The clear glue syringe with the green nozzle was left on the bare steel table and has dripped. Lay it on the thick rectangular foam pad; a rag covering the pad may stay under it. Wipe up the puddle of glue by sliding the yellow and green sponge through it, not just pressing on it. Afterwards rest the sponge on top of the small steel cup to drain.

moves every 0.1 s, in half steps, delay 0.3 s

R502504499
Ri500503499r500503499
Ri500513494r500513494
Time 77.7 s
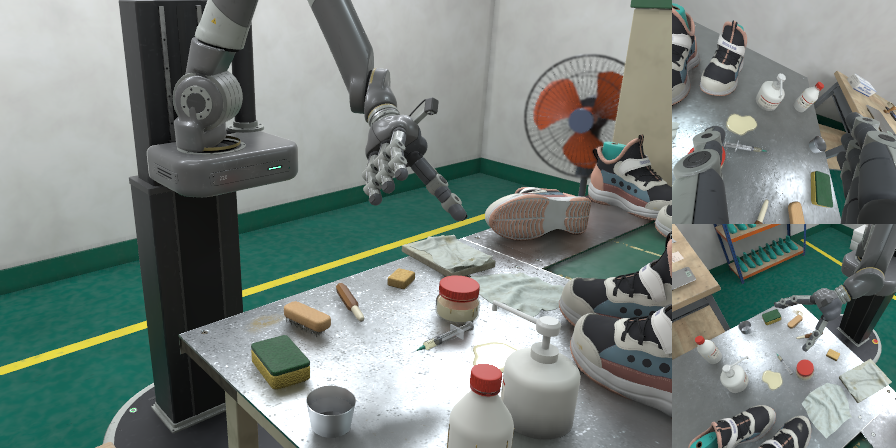C521 R538580499529549418426456448152t500408676i530590678m500590678r470590678e470465576

Ri500521490r500521490
Ri500528482r500528482
Ri500521485r500521485
Ri500512490r500512490
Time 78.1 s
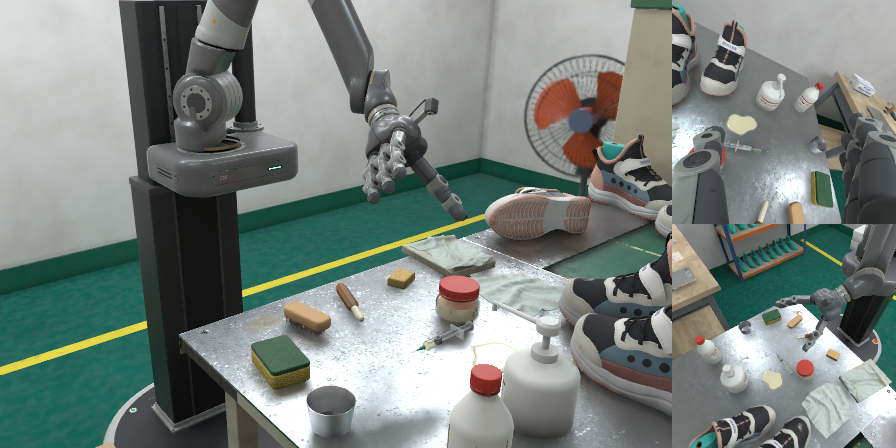C521 R538580499529549418426456448152t500408676i530597676m500590678r470597676e470465576

hold
Ri500508494r500508494
Rt500501500i500507494m500499500r500507494
R503506497501496502500t500509500m500491500
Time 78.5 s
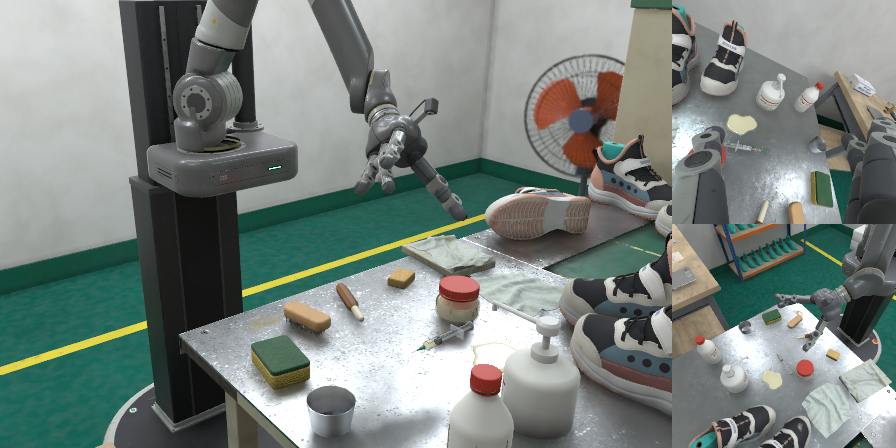C521 R538580499529549418426456448152t500407676i530617664m500590678r470617664e470465576

R504512495503492503500t500512500m500488500
R504520493507486506500t500511500m500489500
R505528491510480509500t500509499m500490499
R507532490511474512500t500508499m500489499
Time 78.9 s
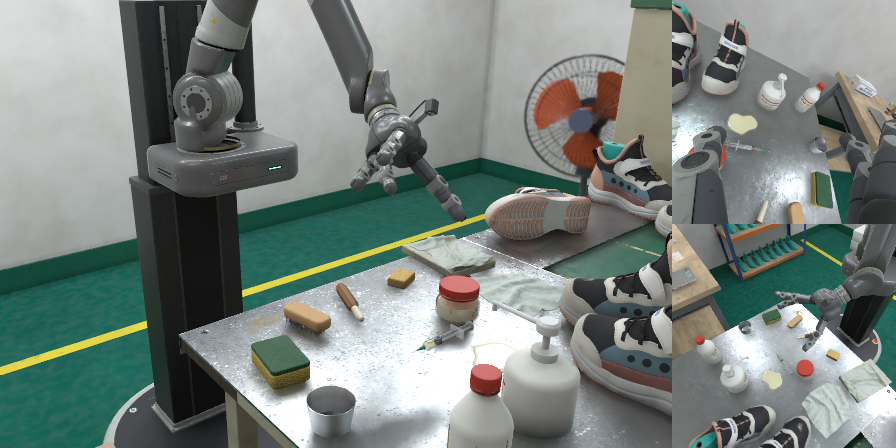C521 R538581499530550419428456446149t500412677i530624658m500585679r470624658e470465576

R507532490511470512500t500507500m500489500
R508534488513470512500t500507500m500488500
R508534488513470512500t500507500m500488500
R507534490512470514500t500507500m500488500
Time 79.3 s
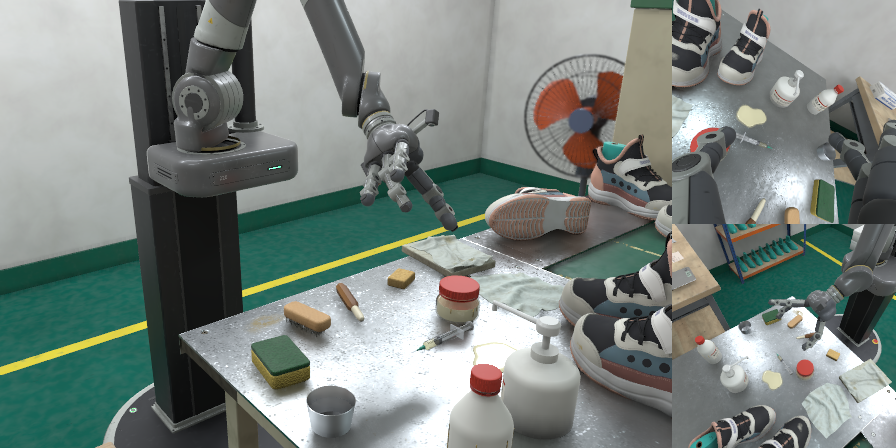C521 R539586497538558428441455432123t500424676i530624657m500570678r470624657e468465573

R507534490512470514500t500508500m500488500
R507532490513470512500t500508500m500488500
R507530490513472512500t500509500m500488495
R507528490512474510500t500509500m500488490
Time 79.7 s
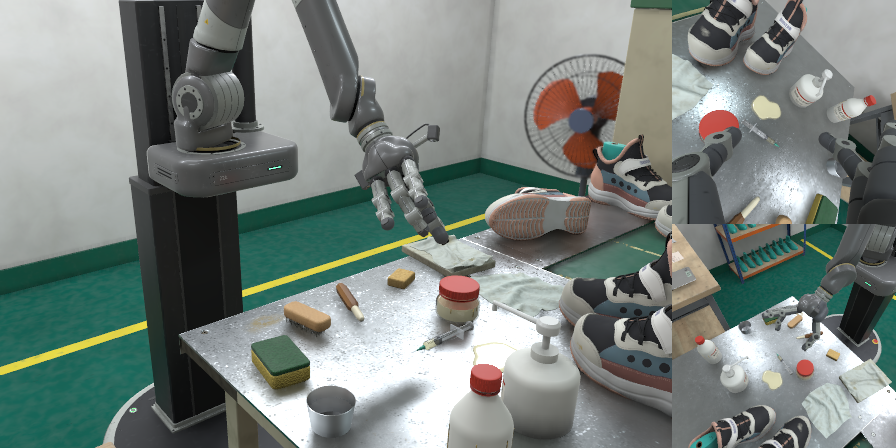C521 R541594496546568444464457417102t500431676i530624657m500557678r470624657e467465567

R507526492510476509500t500510499m500487483
R507524492510478509500t500510499m500489486
R509524492510480509500t500510500m500489492
R509524492510480509500t500511494m500490497
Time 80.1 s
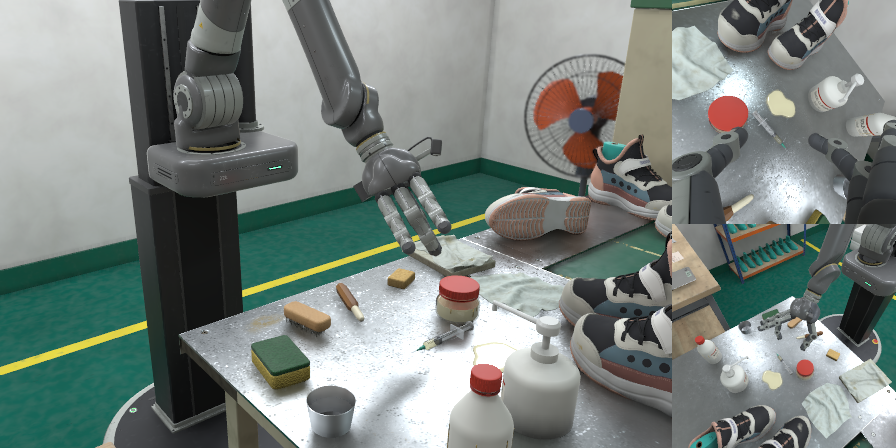C521 R542600494550577460485462409078t500440676i530624657m500541671r470624657e465467556

R509524492508478509500t500512489m500494499
R509528490510476509500t500512485m500496499
R511532491512472510500t500513486m500498500
R512534489513470512500t500510491
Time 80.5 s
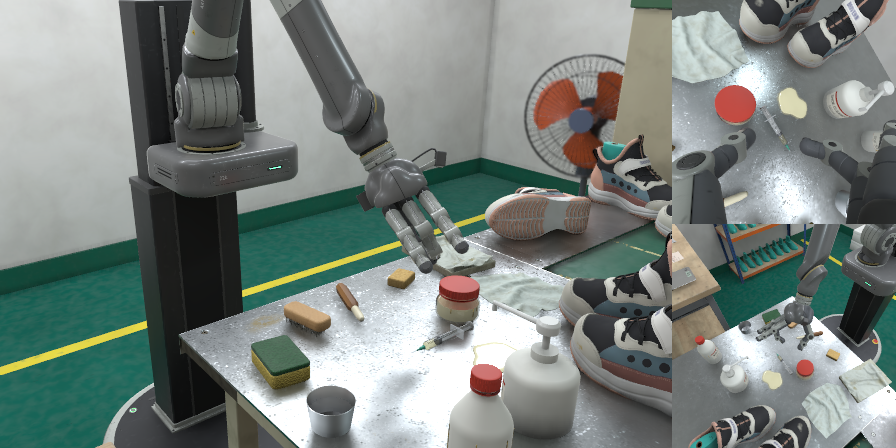C521 R543605492549583473503468405052t500452674i530624657m500528660r470624657e459471543

R512534489513470512500t500508496e458550425
R513534491513470512500t500506499e466554431
R513534491513470512500t500501502e479556439
R515534498511472512500t500503501e490554449
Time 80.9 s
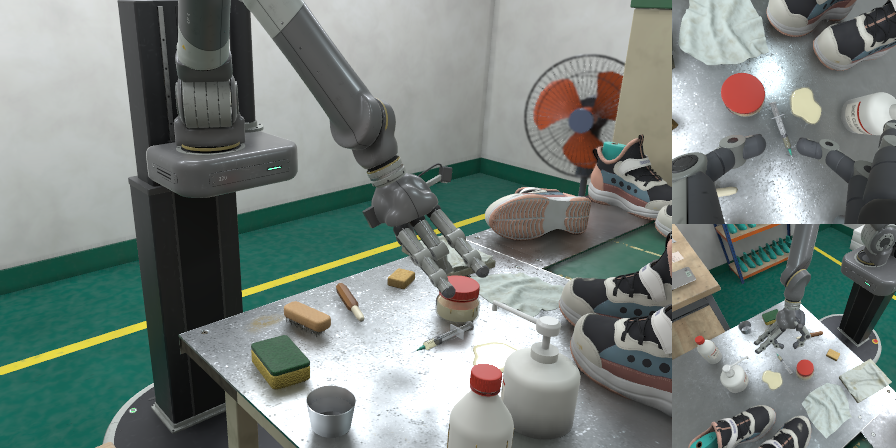C521 R544611490545589491526477406035t500467658i530624657m500525660r470624657e451480526

R516530503509476511500e496548459
R514522508505482510500e495540467
R511518503504488507500
R506514495503494505500
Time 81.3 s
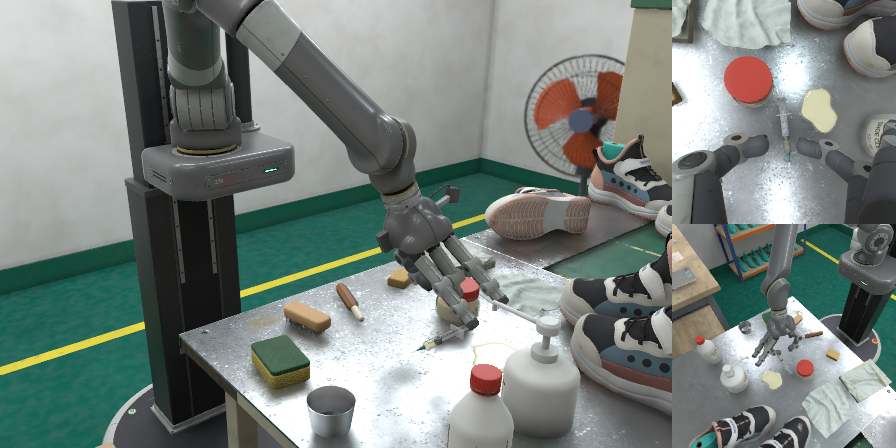C521 R545619487537592509548489413031t500470658i530624657m500525660r470624657e450493512

R501508496
R500504500500500500500
hold
hold
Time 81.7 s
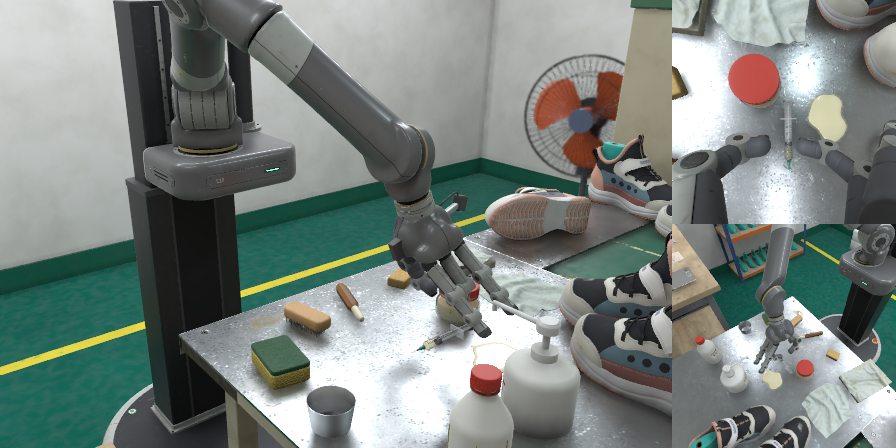C521 R547621488532594515555494417030t500472658i530624657m500525660r470624657e452499507

hold
hold
R504506501
hold
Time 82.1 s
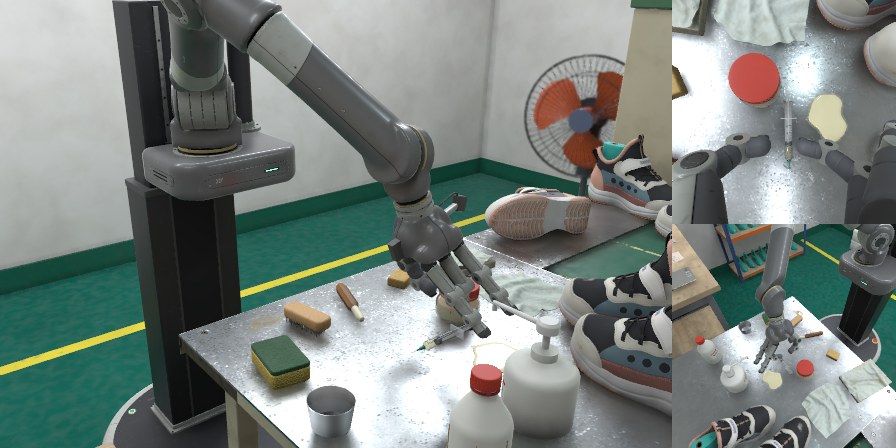C521 R547622488532594515555494417029t500472658i530624657m500525660r470624657e453499507

hold
hold
R506518493500498500500
R508536486500496500500
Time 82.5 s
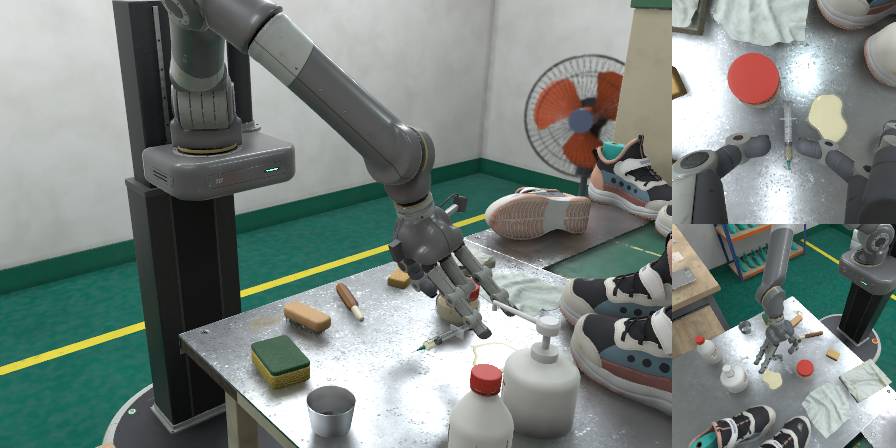C521 R547622488532594515555494417029t500472658i530624657m500525660r470624657e453500507

R510556482500494500500
R509566484
R507562490500498500500
R505550497
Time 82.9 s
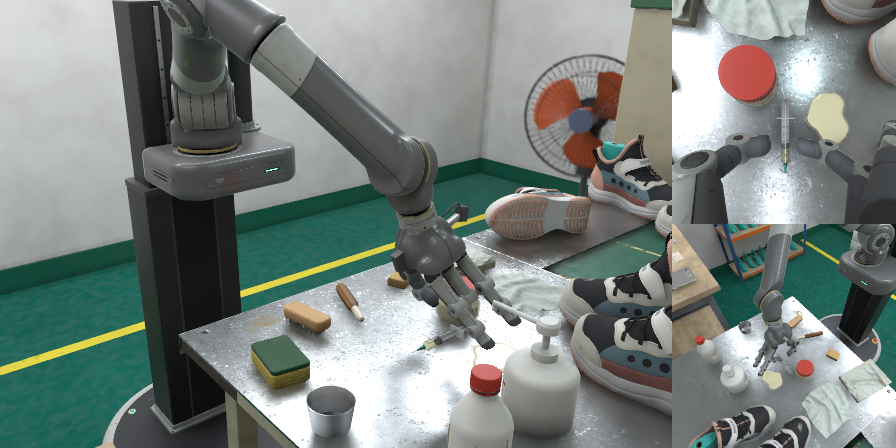C521 R548627486532594515557494418029t500472658i530624657m500525660r470624657e454503505

R502536501
R501526502
R502516501
Rt500500501
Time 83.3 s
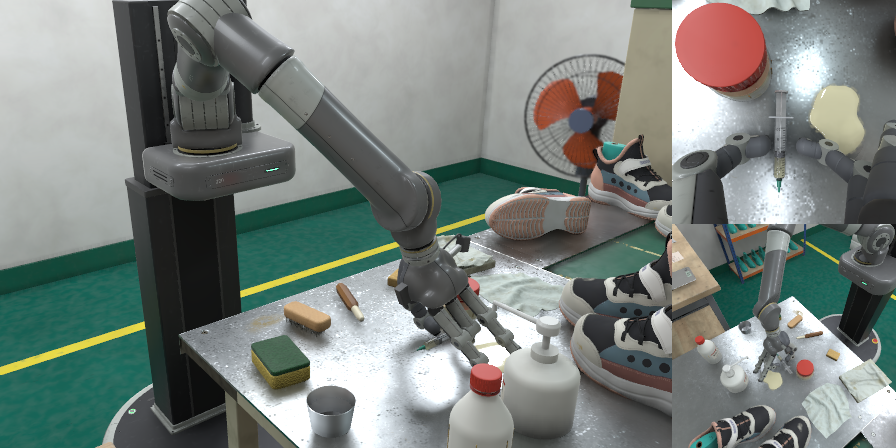C521 R549639484531594517558495419029t500472658i530624657m500525660r470624657e458512501

Rr500502498
Rt500498502m500499500r500500499
Rt500500501i500499501m500496499r500498502
R501510498t500501501i500494505m500494498r500493506
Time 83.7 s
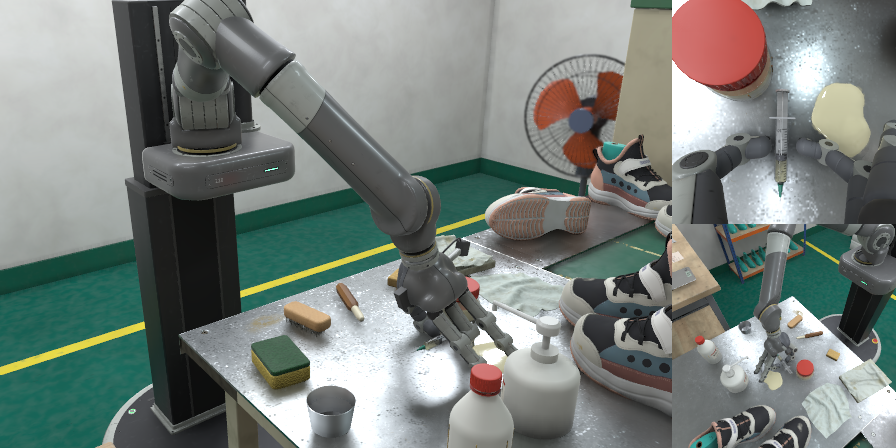C521 R549640485531594516558495419028t500473656i530624657m500525660r470625657e459513500

R500508500t500503500i500491507m500493497r500493506
Rt500504500i500492507m500494497r500493506
R502508501t500504500i500492506m500495498r500492506
Rt500504500i500492506m500496499
